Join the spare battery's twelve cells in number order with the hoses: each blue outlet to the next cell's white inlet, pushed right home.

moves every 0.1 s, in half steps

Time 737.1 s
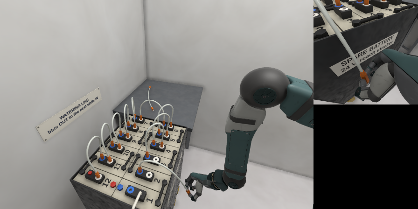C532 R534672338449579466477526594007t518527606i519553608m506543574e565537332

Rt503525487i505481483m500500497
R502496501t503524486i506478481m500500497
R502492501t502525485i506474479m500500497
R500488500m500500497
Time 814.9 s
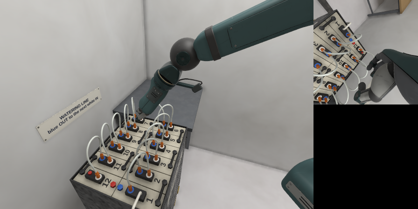C532 R492570361479568571436545438024t516520606i516574608m506543575e596488316

hold
hold
hold
hold
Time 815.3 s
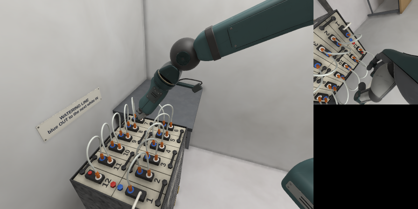C532 R492570361479568571436545438024t516520606i516574608m506543575e596488316

hold
hold
hold
hold
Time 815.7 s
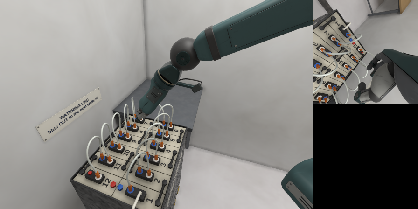C532 R492570361479568571436545438024t516520606i516574608m506543575e596488316

done
